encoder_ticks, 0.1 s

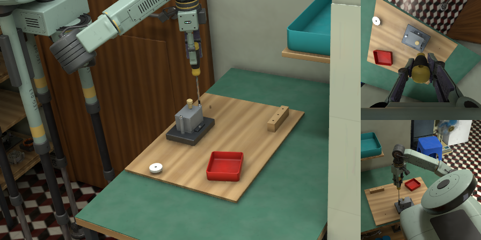R joints 52 111 -63 103 -62 109 -145, 643 38 260, 0 0 -100, -45 90 0, 31. Torso joints 610. Base. Camera 1503 -1283 1008, -49 70 -52, 85 52 -11
2641,3313,1326,3224,1344,3283,394,31,610,0,0,2048

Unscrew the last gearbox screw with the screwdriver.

2640,3313,1325,3221,1344,3285,394,0,610,0,0,2048
